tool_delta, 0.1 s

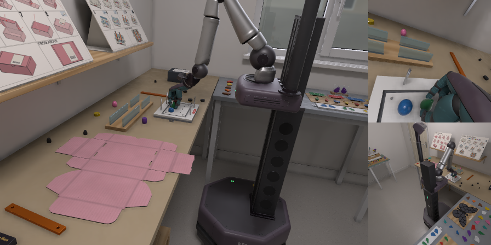R -21 481 1248, -12 99 -13, -73 0 68, 12, tips 16 26 124, 16 62 125, 7 45 63, -10 42 56, -22 42 51. Base. Camera 1294, 3 42 91, 100 -7 0

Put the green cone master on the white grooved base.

R500500500500500500488t501509498i501492498r500500500l500500500 B500500500
